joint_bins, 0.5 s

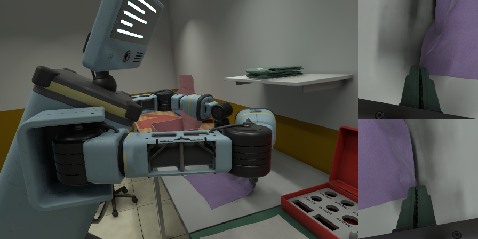R joints 117 21 -93 79 88 -85 -30, 577 -94 47, -1 2 -100, 100 -2 -1, 2. L joints 120 24 -97 82 91 -83 -33, 576 122 49, -1 0 -100, -100 1 1, 2. Torso joints 356. Base. Camera 149 -725 466, 26 94 -24, 95 -29 -10

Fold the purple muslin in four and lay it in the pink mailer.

128 128 128 127 128 128 127 0 128 128 128 127 128 128 127 0 128 128 128 128
